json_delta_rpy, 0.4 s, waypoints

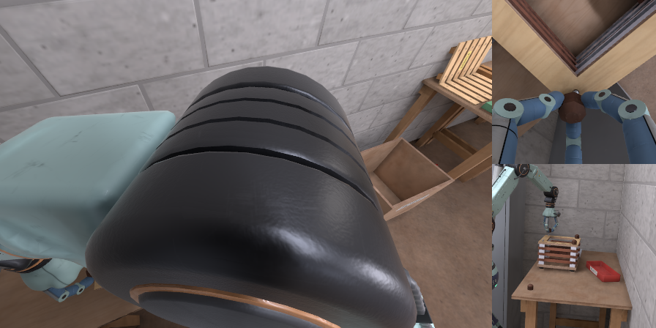R 192 488 208, 0 1 -100, -90 -44 -1, 23, tips 0 -21 146, 16 9 146, -18 9 146. Base. Head -13 53. Camera 47 194 681, 59 -13 -80, -22 -98 0

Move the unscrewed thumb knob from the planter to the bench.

{"arm": {"position": {"x": -7.4, "y": 53.5, "z": 21.3}, "rotation": {"roll": 0.0, "pitch": 0.0, "yaw": -29.0}, "grip": 0.06, "thumb": {"thumb_x": 0.0, "thumb_y": 7.7, "thumb_z": -3.0}, "index": {"index_x": -9.8, "index_y": -8.4, "index_z": -5.2}, "middle": {"middle_x": 7.7, "middle_y": -5.5, "middle_z": -3.0}}, "base": {"forward": -0.1, "left": -0.2, "turn_left": 0.0}}
